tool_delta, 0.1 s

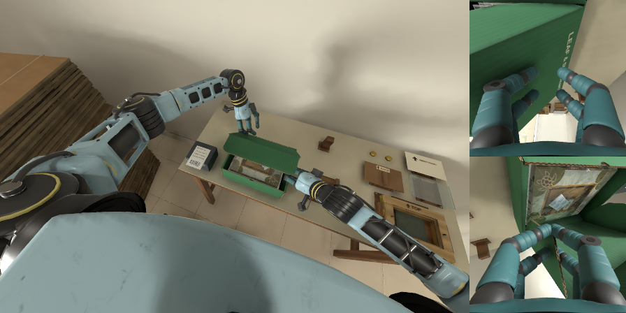R 220 551 248, -22 67 71, -91 -40 9, 0, tips 19 -1 128, 19 8 130, -19 11 131, -19 -3 127. L 73 525 440, 38 91 -19, 38 4 92, 25, tips 19 20 131, 19 -21 131, -19 -21 131, -19 21 131. Base. Camera 729, 0 87 50, 100 0 0

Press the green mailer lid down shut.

R501499503500502500525t499479503i500513501m500511500r500480504 L501501500i500500500m500499500r500500500 B500500500
